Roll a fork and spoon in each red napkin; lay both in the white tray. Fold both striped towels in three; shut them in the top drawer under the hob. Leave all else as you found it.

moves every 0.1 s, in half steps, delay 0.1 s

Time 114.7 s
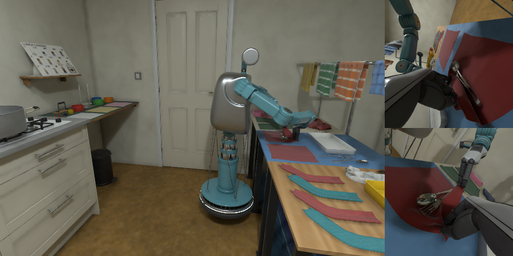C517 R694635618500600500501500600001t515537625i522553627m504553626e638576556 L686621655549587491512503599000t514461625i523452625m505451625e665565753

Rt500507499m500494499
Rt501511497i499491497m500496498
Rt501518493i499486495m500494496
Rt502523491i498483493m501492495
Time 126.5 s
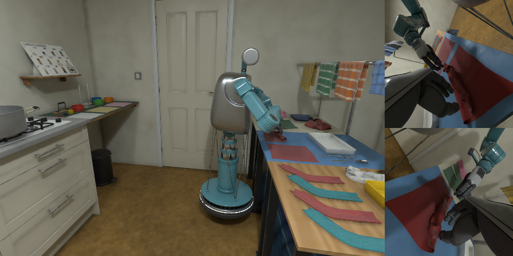C517 R665622619540591492525498597024t515527624i521566625m504566626e608581535 L673622662540591493510503599025t515473625i521434625m504433625e657567760

R518496497508508531500 L518494499504494532500
R520494496507508529500 L520494496504494532500
R519494494507508529500 L520496496503494530500
R519496494507506527500 L518498497503494528500
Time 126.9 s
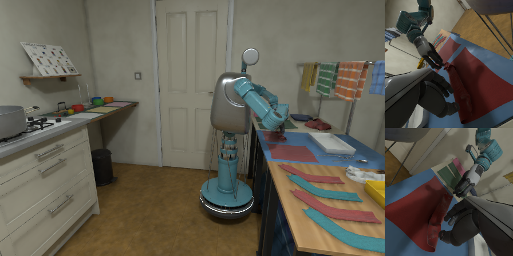C517 R668621618519598495531498595024t515527624i521566625m504566626e615578536 L676621662519598497505502600025t515473625i521434625m504433625e662561758

R516498497507506525500 L516498499503494526500
R514500497504504520500 L514498499502496520500e514486487
R510500498503504514500e515492503 L510498498503498514500
R506500499 L506500499501498508500
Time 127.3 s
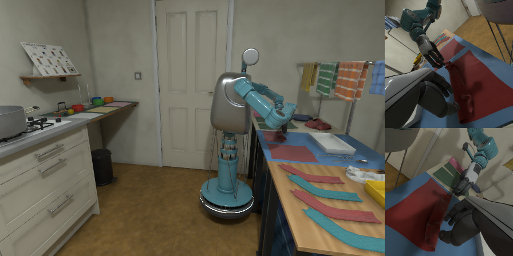C517 R671620618502600499534500594024t515527624i521566625m504566626e620577538 L679620661502600499501501600025t515473625i521434625m504433625e666558755

hold
hold
R498502502500496500500t500497500i500503500m500503500 L495506497t500501500i500498500m500499500
R498504502500494500500 L491510494500502500500
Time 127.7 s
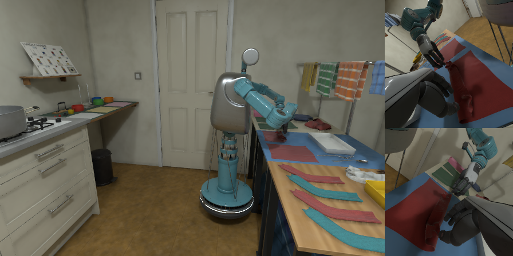C517 R671620618500600499535500594024t515527624i521566625m504566626e621576538 L679620661500600500500500600025t515473625i521434625m504433625e667557754

R501508504500490500500 L484518491500504500500i500499500
R501512506500488500500 L484524491500504500500
R501518506500488500500 L486528492500504500500
R501522504500488500500 L491530494
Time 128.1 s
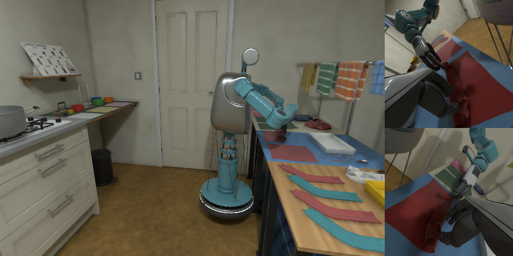C517 R671622619500600499528500596030t515524624i521569625m504569626e622576539 L676625659500600500503500600027t515474625i521432625m504432625e667560752

R498528502500490500500 L493532495500502500500
R498530500500494500500 L495532497
R498526500 L498528498
R500520500 L498520500
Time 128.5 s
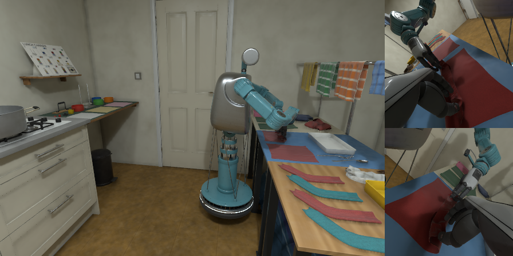C517 R671628619500600499522500598030t515524624i521569625m504569626e622578541 L675631658500600500504500600027t515474625i521432625m504432625e667563751

R500512500
L500502500
hold
hold
R496502501 L500502500
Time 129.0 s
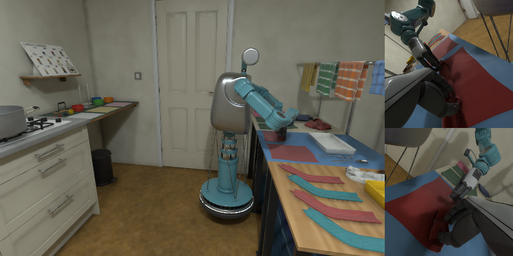C517 R671630619500600499522501598030t515524624i521569625m504569626e622579541 L674633658500600500504500600027t515474625i521432625m504432625e666565750

R492506501t501500501 L500506500
hold
Lm500499501
hold
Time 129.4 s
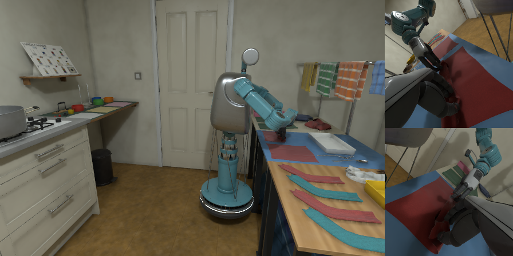C517 R670631619500600499522500598031t515524625i521569625m504569626e621580541 L674634658500600500504500600026t515474625i521432625m504433624e666565750

hold
hold
Lm500498502
hold
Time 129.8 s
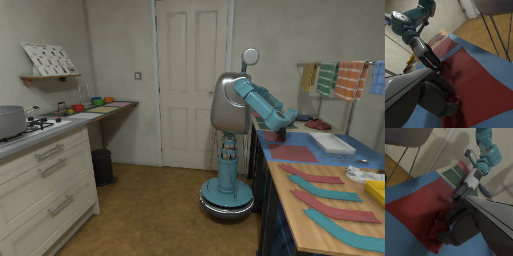C517 R670631619500600499522500598030t515524625i521569625m504569626e621580541 L674634658500600500504500600026t515474625i521432625m504433625e666565750

Lm500497502
Rt500506500i500496500m500496500 Lt500495500i500504500m500502501
Rt500507500i500495500m500494500 Lt500494500i500505500m500505500
Ri500495500 Li500505500
Rt500507499i500494500m500494500 Lt500495500i500505500m500505500
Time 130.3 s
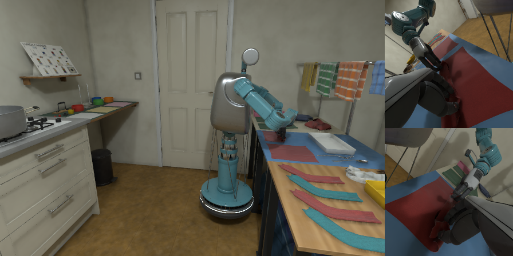C517 R670631619500600499522500598024t515527625i521567626m504566626e621580541 L674634658500600499504501600020t515471625i521435625m504436625e666565750

Rt500507499i500494500m500494500 Lt500495500i500505500m500504500
Ri500494500m500494500 Lt500495500i500505500m500504500
Rt500505500i500493500m500494500 Lt500495500i500506500m500505500
Rt500505500i500493500m500494500 Lt500495500i500506500
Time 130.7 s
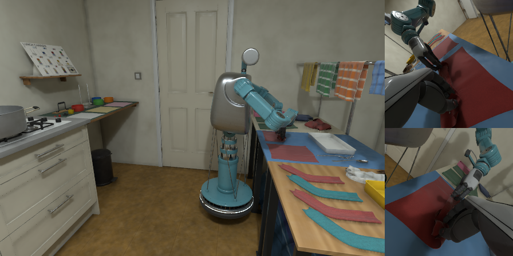C517 R670631619500600499522500598012t515534625i521561626m504559626e621580541 L674634658500600500504500600009t515465625i521441626m504442625e666565750

Rt500505500i500492500m500494500 Lt500495500i500506500m500505500
Rt500506500i500491499m500494500 Lt500495500i500506500m500505500
Rt500507499i500490497m500494499 Lt500494500i500506499m500505500
Rt500508499m500494499 Lt500493499i500507498m500505500
